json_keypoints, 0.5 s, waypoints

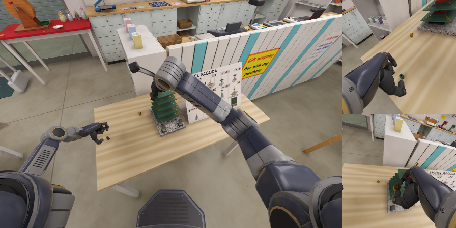R 521 89 290, 1 34 -94, 100 -3 0, 9, tips 18 28 106, 19 60 108, 7 45 64, -11 42 57, -22 41 52. L 444 381 38, -4 -34 -94, -99 11 0, 30, tips 15 -16 108, 16 -79 107, 6 -43 74, -10 -40 66, -21 -39 59. Base. Camera 108 3 680, 62 1 -79, 1 -100 0
{"right": {"points": [519.8, 48.1, 402.5, 506.7, 89.7, 289.8, 535.5, 88.7, 289.8], "thumb": [17.5, 28.3, 106.5], "index": [18.5, 59.6, 108.1], "middle": [6.7, 44.5, 63.7], "ring": [-10.5, 42.1, 56.8], "little": [-21.9, 41.5, 51.8]}, "left": {"points": [448.5, 422.2, 150.5, 418.8, 384.3, 37.7, 469.0, 378.5, 37.8], "thumb": [15.5, -15.6, 107.5], "index": [15.9, -78.9, 107.3], "middle": [6.4, -43.2, 73.8], "ring": [-9.8, -40.3, 65.9], "little": [-21.3, -39.2, 59.5]}, "base": [0.0, 0.0, 0.000]}

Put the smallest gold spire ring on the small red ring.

{"right": {"points": [605.9, 17.6, 460.4, 589.0, 56.8, 347.5, 614.0, 59.9, 347.6], "thumb": [17.1, 29.9, 104.6], "index": [19.3, 55.0, 105.8], "middle": [6.7, 44.6, 64.2], "ring": [-10.7, 42.3, 56.5], "little": [-21.2, 40.6, 52.3]}, "left": {"points": [448.6, 422.3, 150.7, 418.9, 384.4, 37.9, 469.1, 378.6, 37.9], "thumb": [15.2, -14.7, 108.3], "index": [15.8, -79.8, 107.1], "middle": [6.4, -43.1, 73.8], "ring": [-9.8, -40.0, 65.5], "little": [-20.9, -39.3, 58.8]}, "base": [0.3, -0.2, 0.000]}
